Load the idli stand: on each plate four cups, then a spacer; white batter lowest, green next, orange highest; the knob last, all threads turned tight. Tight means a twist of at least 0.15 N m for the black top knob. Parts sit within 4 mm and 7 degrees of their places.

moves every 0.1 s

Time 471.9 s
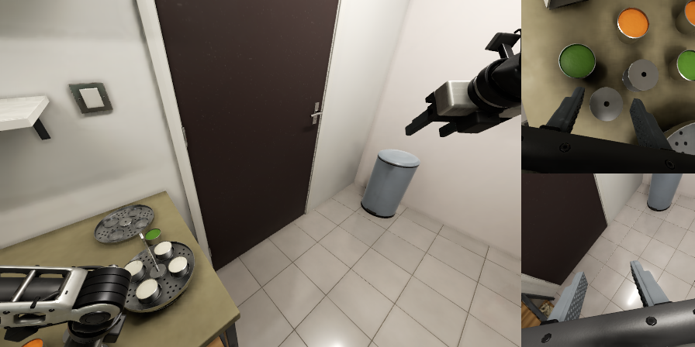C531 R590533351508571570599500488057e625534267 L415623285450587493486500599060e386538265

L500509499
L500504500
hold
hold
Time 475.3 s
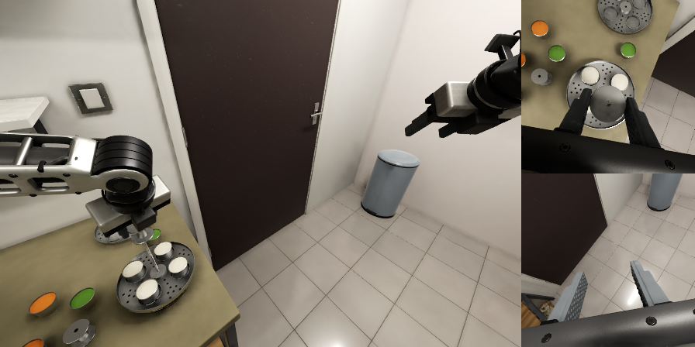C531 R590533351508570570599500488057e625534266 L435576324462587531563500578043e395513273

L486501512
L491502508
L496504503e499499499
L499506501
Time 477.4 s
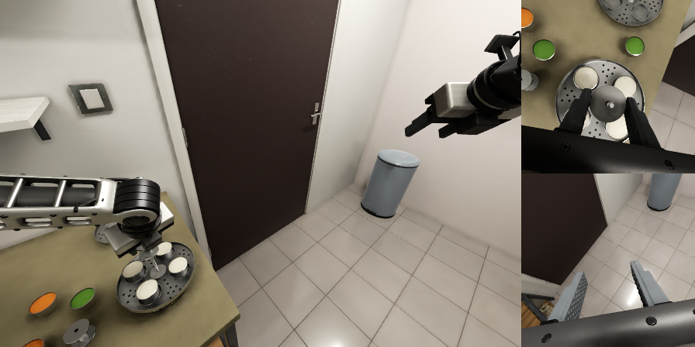C531 R590534351508571570599500488057e626534266 L432597327461587531563500578043e395523275

L500543500
L500538500
L500530499
L500521500
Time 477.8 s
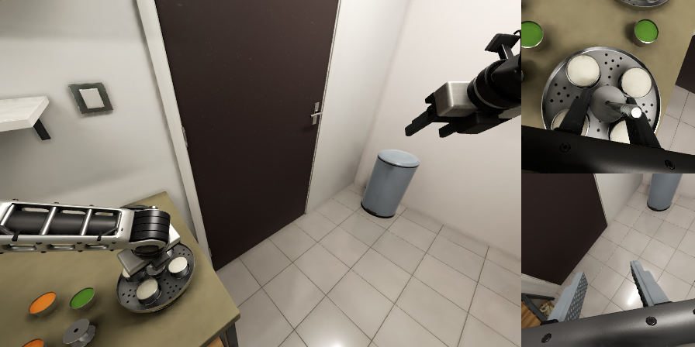C531 R590533351508570570599500488057e625534267 L432612326461587531563500578043e397530278

L500513500
L501506500
L501502500500501500510
hold
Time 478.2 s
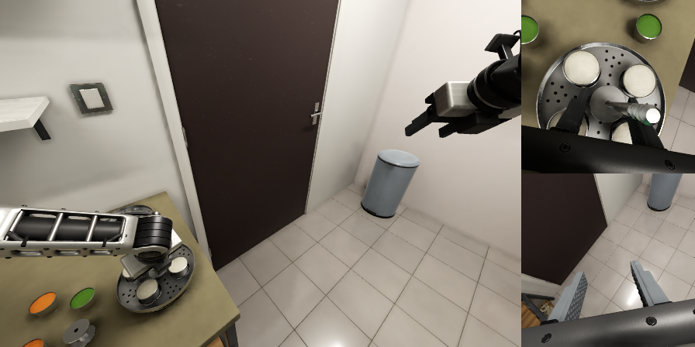C531 R590533351508570570599500488057e625534267 L432615327462587531563500577053e398532279

L500500500500500500500
hold
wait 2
L500492500
L499482501
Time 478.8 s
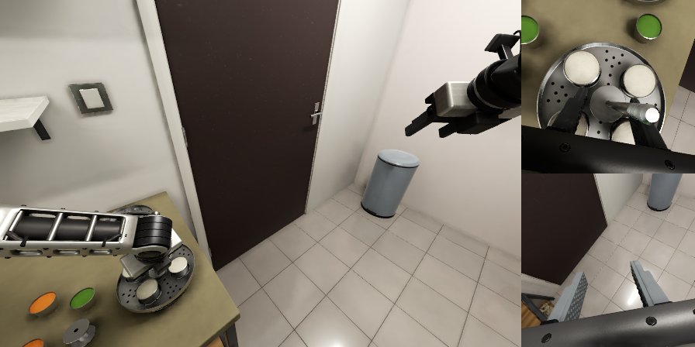C531 R590533351508571570599500488057e625534266 L432614327462587531563500577053e398532279

L496471505500501500500
L491464510500502500500
L484462520500503500500
L478465529500503500500e494481491
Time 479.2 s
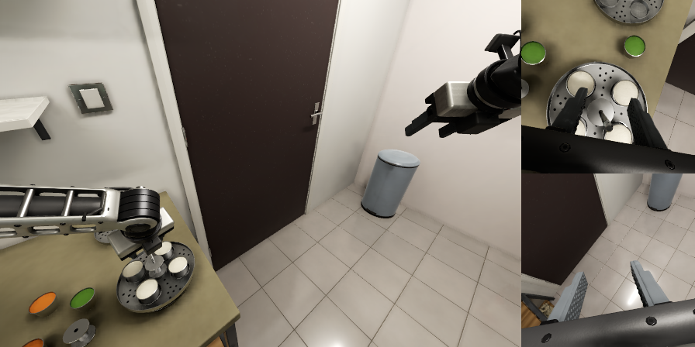C531 R590533351508570570599500488057e625534267 L428600331462587533565500576053e394525275

L474468535500503500500
L471471537500503500500
L471472537500503500500
L471473537500503500500
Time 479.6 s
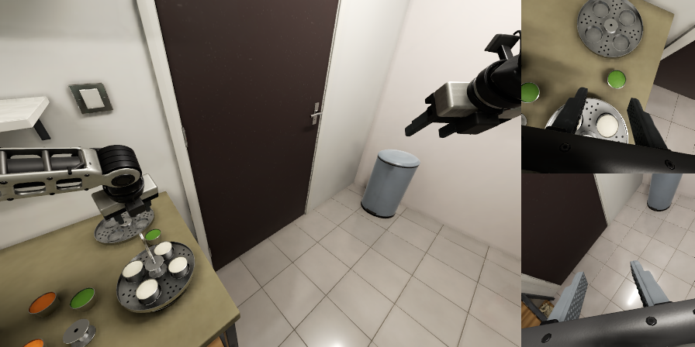C531 R590533351508570570599500488057e626534266 L416587347464587534569500573053e393520273

L475476534
L478480529501502501500
L484485521501502501500
L489489514
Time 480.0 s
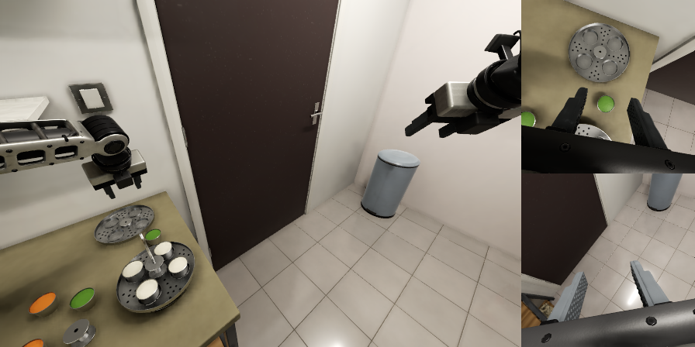C531 R590534351508571570599500488057e625534266 L407578359465587535571500571053e396519275

L495495507500501500500
L498499502
hold
hold
B500500499
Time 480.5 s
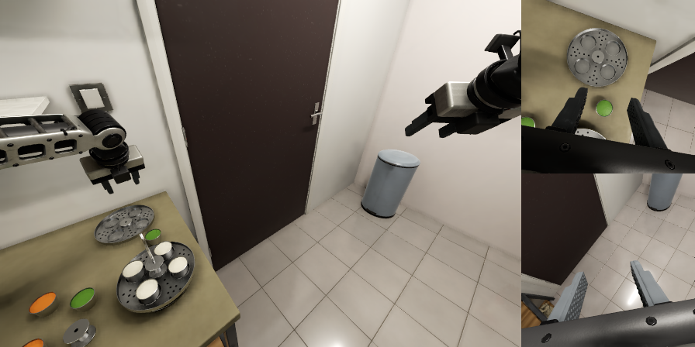C531 R590533351508570570599500488057e625534266 L406577361466587536572500570053e396519276

B500500492
B500500479
L502500501 B500500464
R502500499 B500500451
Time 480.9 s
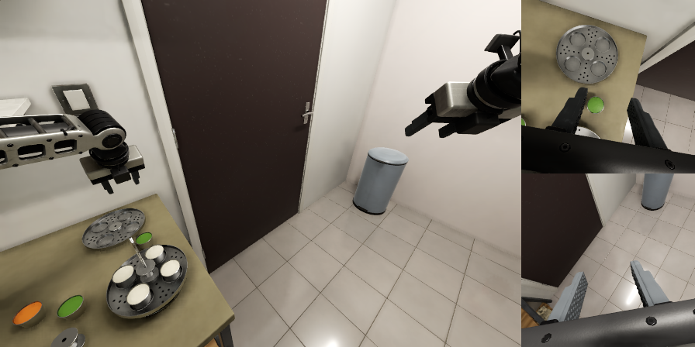C531 R590533351508571570599500488057e626534266 L406577361466587536572500570053e396519276

R502500499 B500500440
L501499500 B500500432
B500500427
R501500500 B500500426
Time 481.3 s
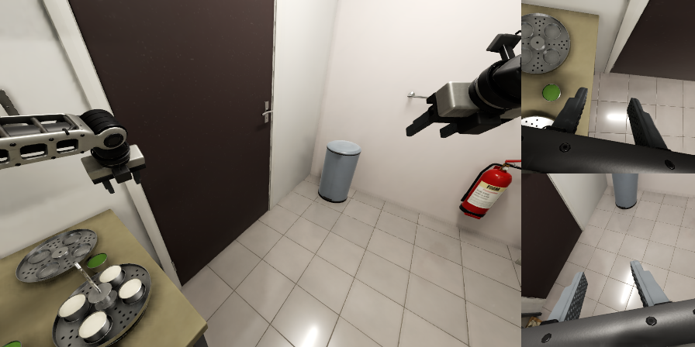C531 R591533350508570570599500488057e626534266 L406577361465587536572500570053e397519276

L500500500 B500500428
B500500434
R499500500 B500500442
B500500453
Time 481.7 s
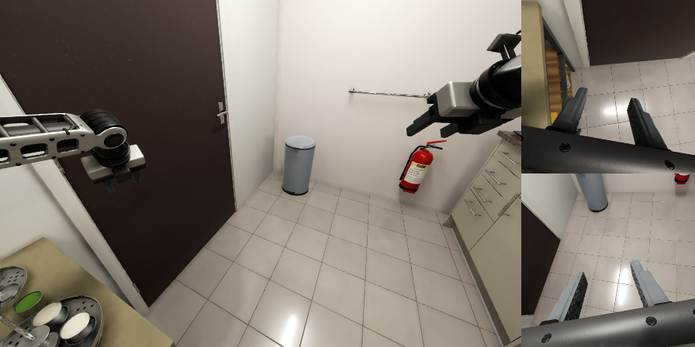C531 R591533350508570570599500488057e626534266 L406577361465587536571500570053e397519276

B500500466
R499500500 L499500499 B500500481
R498500501 L498500499
hold
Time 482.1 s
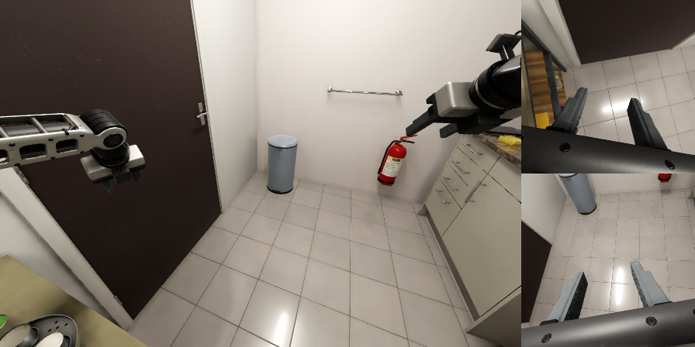C531 R590534350508570570599500488057e625534266 L406577361465587536571500570053e396519276

hold
R500500500 L500500500
hold
hold
